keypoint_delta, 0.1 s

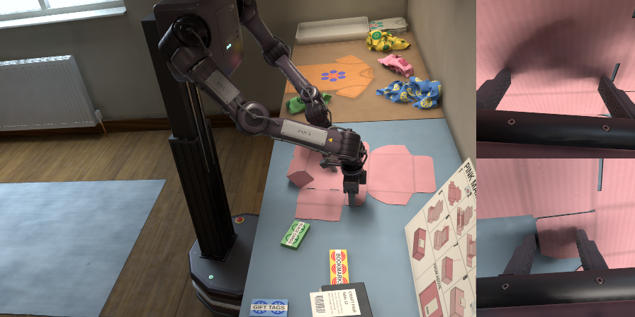R 229 999 1156, 3 99 10, 28 -11 95, 50. L 224 1003 1385, 32 94 -14, 44 -2 90, 110. Base. Camera 1022, -9 56 82, 99 16 0

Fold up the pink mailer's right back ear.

R501509502500499500500499500 L501513502506498500503496491 B500500500
